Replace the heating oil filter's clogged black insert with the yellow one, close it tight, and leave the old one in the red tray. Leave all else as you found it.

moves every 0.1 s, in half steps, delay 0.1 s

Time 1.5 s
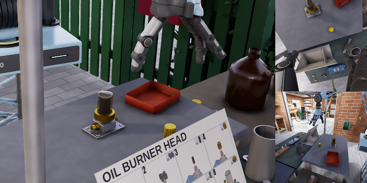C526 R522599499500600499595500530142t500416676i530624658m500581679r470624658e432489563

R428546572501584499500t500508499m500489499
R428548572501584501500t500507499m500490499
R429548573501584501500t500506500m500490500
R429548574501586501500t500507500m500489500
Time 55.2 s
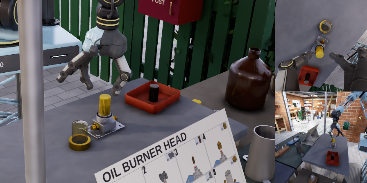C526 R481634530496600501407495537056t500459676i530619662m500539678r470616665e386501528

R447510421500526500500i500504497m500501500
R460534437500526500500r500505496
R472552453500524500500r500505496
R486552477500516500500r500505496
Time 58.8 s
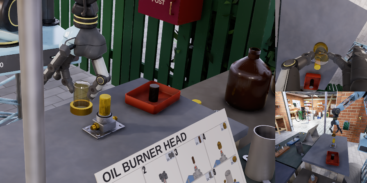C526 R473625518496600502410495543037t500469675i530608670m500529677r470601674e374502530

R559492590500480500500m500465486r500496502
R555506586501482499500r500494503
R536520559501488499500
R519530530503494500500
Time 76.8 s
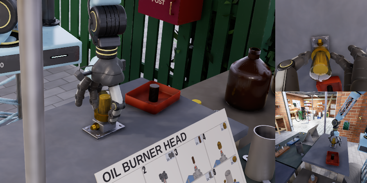C526 R485657537500600500433500575059t500457675i530596675m500539678r470597676e452491592

R500500497499398501500t500496500i500521488m500504500r500519488
R499500499499394499500t500499500m500501500r500517488
R500498500500394500500t500501500i500511492r500512490
R500500500500396500500i500508494r500508493
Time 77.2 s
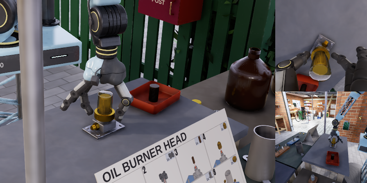C526 R485657537500600500401500512067t500453676i530618663m500544678r470618663e447490585

R501500499500396500500
R500498500500396500500r500503498
R499498499500396500500i500502498
R500500500500396500500
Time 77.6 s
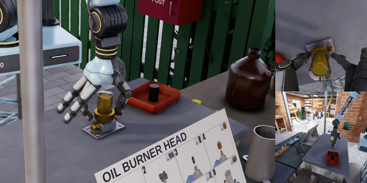C526 R485657537500600500420500441067t500453676i530624658m500544678r470624657e443489579

R500500500500396500500
R501500499500396500500
R500500500500396500500
R500500500500394500500
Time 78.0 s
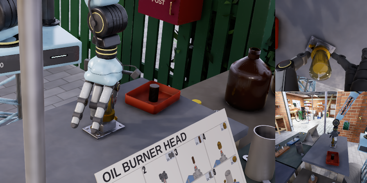C526 R485657537500600500482500402067t500454676i530624657m500544678r470625657e439488574

R500498500500394500500
R500498500500396500500
R500500500500396500500
R500500500500396500500
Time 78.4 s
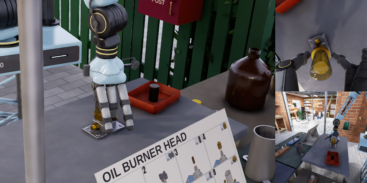C526 R485657537500600499563500422067t500454676i530625657m500544678r470625657e436488569

R500500500500396500500
R500500500500396500500
R500500500500396500500
R500500500500396500500
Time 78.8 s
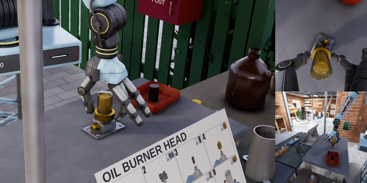C526 R485657537500600500597500477067t500454676i530625657m500544678r470625657e432489564

R499500501500396500500
R499500501500396500500
R500500500500396500500
R500500500499396501500
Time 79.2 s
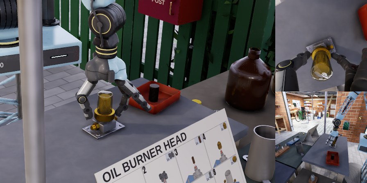C526 R485657537500600500587500550067t500454676i530625657m500544678r470625657e428490558

R500500500499396501500
R499500501500394500500
R500500500500394500500
R499498499500396500500
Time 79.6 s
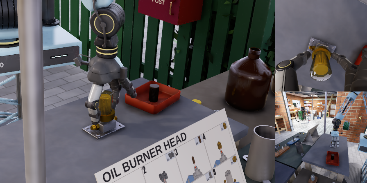C526 R485657537500600500528500596067t500454676i530625657m500544678r470625657e423491551

R500498500500396500500
R499500499500396500500
R499500499500396500500
R500500500500396500500
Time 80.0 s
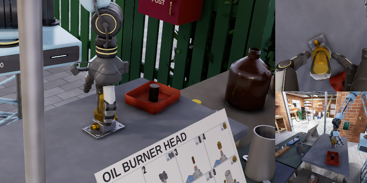C526 R485657537500600500455500589067t500454676i530625657m500544678r470625657e417494542

R500500500500396500500
R500502500500404500500t500504500m500496500
R500500500499418499500t500507500m500495500
R500500500499446499500t500505500m500495500
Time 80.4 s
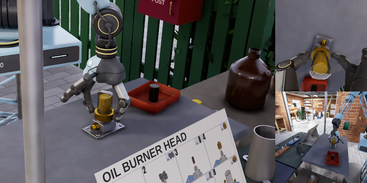C526 R485657537500600500407500538064t500455676i530625657m500542678r470625657e411499533

R499500501500476500500t500505500m500495500
Rt500499500m500495500
Rt500503500i500500501m500495499
Rt500514497i500495504m500480494r500496503
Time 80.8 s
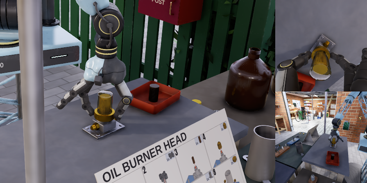C526 R485657537500600500402500521056t500457676i530625657m500537678r470625657e410499531

R500500500500510500500t500527493i500493506m500464487r500493506
R500500500500524500500t500533489i500490508m500455481r500493506
R500498500500550500500t500532490i500493505m500456482r500492506
R499498501500580500500t500533490i500496503m500454481r500492506
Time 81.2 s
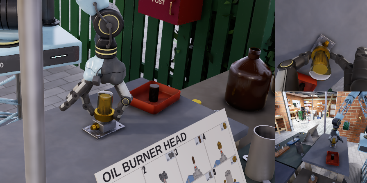C526 R485657537500600500408500538052t500460675i530611668m500535677r470617663e412498534

R499498501500600500500i500498501r500492506
R500498500500606500500r500492505
R500498500500606500500i500501499r500492505
R500500500501606499500r500492505
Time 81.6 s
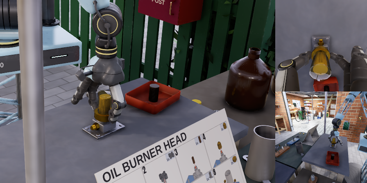C526 R485657537500600500448500586051t500461675i530604672m500535677r470609669e419494544

R500500500501604499500r500492505
R500498500500604500500
R500500500501606501500
R500500500501606501500t500530490i500504497m500455481
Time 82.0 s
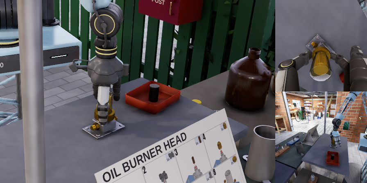C526 R485657537500600500531500595051t500461675i530604673m500536677r470600675e424491552

R499500499500604500500
R499500499500604500500
R499500499500606500500t500529491m500455482
R500500497500606500500
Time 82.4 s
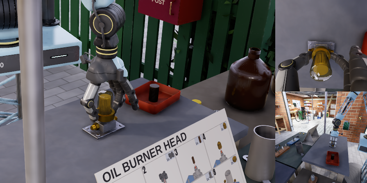C526 R485657537500600500583500556051t500462675i530602674m500536678r470599675e428490558

R500500497500604500500
R500500497500604500500
R500500497500606500500
R499500499500606500500
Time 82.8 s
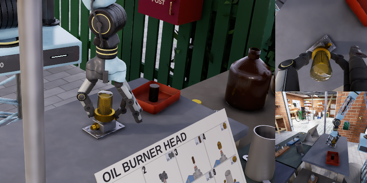C526 R486657537500600500597500475051t500461675i530602674m500536678r470599675e433489564

R497500497500604500500
R497500497500604500500
R497500497500606500500
R497500497500606500500
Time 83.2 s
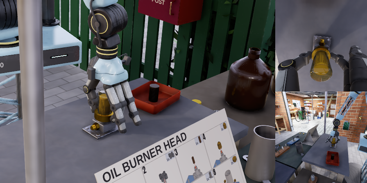C526 R486657537500600500561500421051t500461675i530602674m500536678r470599675e436488570

R497500497500604500500
R496500499500604500500
R496500499500606500500
R500500500500496500500
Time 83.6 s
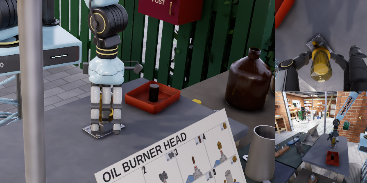C526 R486657537500600500491500400052t500461675i530602674m500536678r470599675e440489575

hold
hold
hold
hold
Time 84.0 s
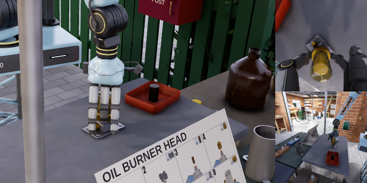C526 R486657537500600500502500400051t500461675i530602674m500536678r470599675e439488574

R496500499500514500500
R496500499501530501500
R494500500501546501500
R494500500501556501500
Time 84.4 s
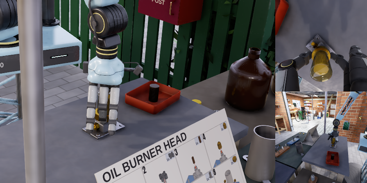C526 R486657537500600500488500401051t500461675i530602674m500536678r470599675e440489575

R494500500500564500500
R494500500500564500500
R494500500500544500500
hold
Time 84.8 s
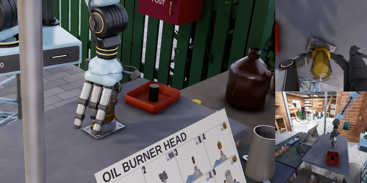C526 R486657537500600500449500414052t500461675i530602674m500536678r470599675e442489578

hold
hold
R494498500t500516497i500503498m500476494
Rt500499500i500501500m500499500
Rm500501500
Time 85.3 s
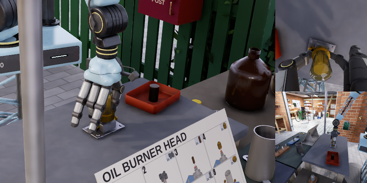C526 R486657537500600500447500415053t500460676i530601675m500536678r470599675e442489578

hold
R497498500t500501500
R499494499t500500499m500501500r500502499
R500474500t500496500i500505497m500506500r500506497
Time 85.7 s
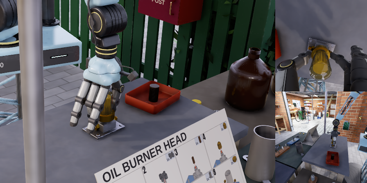C526 R485656537500600500445500416058t500457676i530602674m500538678r470600675e441488578

R500446500t500492500i500513491m500510500r500514491
R499414501t500487500i500515489m500512500r500517488
R499396501t500489500i500510492m500511500r500515489
R500392500t500494500i500511491m500507500r500512490
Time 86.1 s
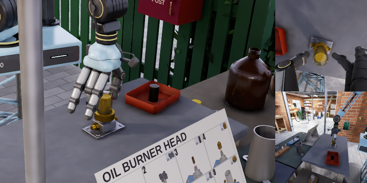C526 R485641537501600500445500416078t500447676i530615665m500549678r470616664e428483585

R500400500i500509493r500508493
R501422499r500505495
R500444500i500504497r500503497
R500472500r500502499
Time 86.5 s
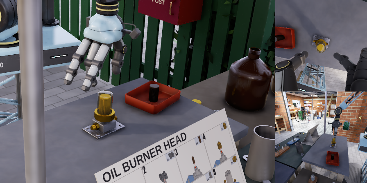C526 R485624537501600500445500416084t500445676i530624657m500552678r470623657e415480590

hold
R500500500
hold
hold
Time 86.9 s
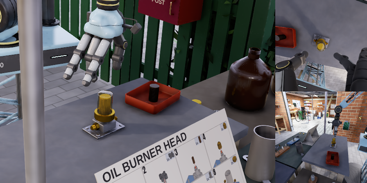C526 R485623537500600500445500416084t500445676i530624658m500552678r470625657e414480591

hold
hold
hold
hold
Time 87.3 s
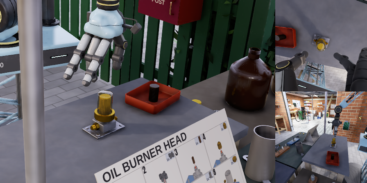C526 R485623537500600500445500416084t500445676i530624658m500552678r470625657e414480591

hold
hold
hold
hold
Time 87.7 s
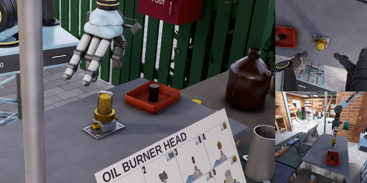C526 R485623537500600500445500416084t500445676i530624658m500552678r470625657e414480591

done
